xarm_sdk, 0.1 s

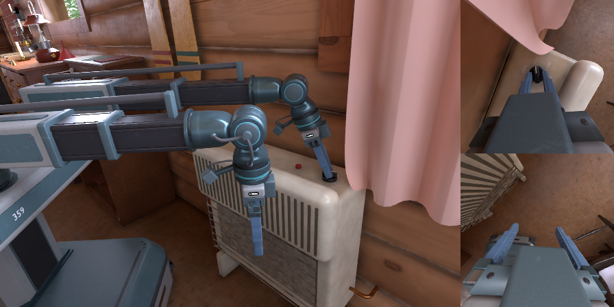R 654 -216 613, 0 0 -100, 0 -100 0, 80. L 853 -5 628, 35 -6 -93, -27 -96 -4, 22. Camera 662 -685 1032, -8 90 -44, 99 4 -11
right.set_servo_cartesian([654.5, -215.7, 612.6, -180.0, 0.1, 0.0])
right.set_gripper_position(850)
left.set_servo_cartesian([852.9, -4.9, 628.1, -177.8, -20.8, -16.6])
left.set_gripper_position(234)

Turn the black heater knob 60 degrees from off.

right.set_servo_cartesian([654.4, -215.5, 612.4, -180.0, 0.0, 0.0])
left.set_servo_cartesian([840.6, -1.3, 630.9, -177.5, -22.7, -16.7])
